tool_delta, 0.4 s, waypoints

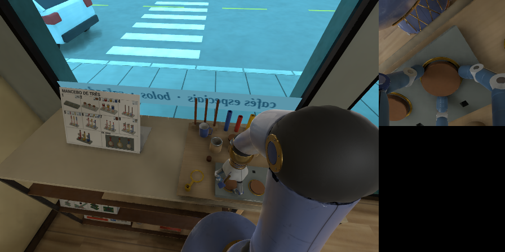R 171 641 300, 1 100 -1, -29 1 96, 55, tips 0 -37 146, 31 18 145, -29 17 146. Base. Camera 698, 0 72 70, 100 0 0

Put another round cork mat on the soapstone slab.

R500500498500500500516t500493501i507504501m492505501 B500500500
